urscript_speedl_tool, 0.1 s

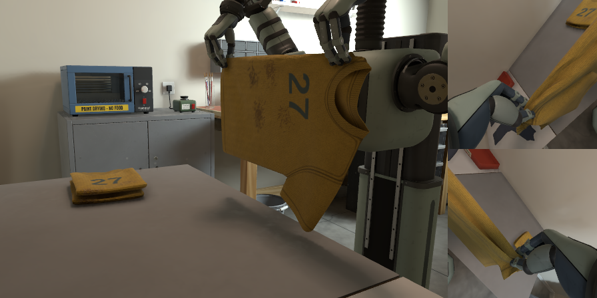R 2 -34 950, 18 98 10, -85 21 -48, 1, tips 13 28 105, 19 42 106, 4 41 106, -10 38 102. L 183 -31 628, 18 98 9, 85 -20 48, 2, tips 13 -27 105, 18 -42 105, 4 -41 106, -11 -40 103. Base. Camera 310, 0 19 98, 100 -1 0

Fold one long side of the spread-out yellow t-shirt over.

speedl(in_tool([0.007, 0.042, 0.032, 0.00, 0.00, 0.00]), a=5) # right
rq_move(255) # right
set_thumb([0.000, 0.000, 0.000]) # right
set_index([0.000, 0.000, 0.000]) # right
set_middle([0.000, 0.000, 0.000]) # right
set_ring([0.000, 0.000, 0.000]) # right
speedl(in_tool([0.002, -0.039, 0.030, 0.00, 0.00, 0.00]), a=5) # left
rq_move(255) # left
set_thumb([0.000, 0.000, 0.000]) # left
set_index([0.000, 0.000, 0.000]) # left
set_middle([0.000, 0.000, 0.000]) # left
set_ring([0.000, 0.000, 0.000]) # left
set_base([0.000, 0.000, 0.00])
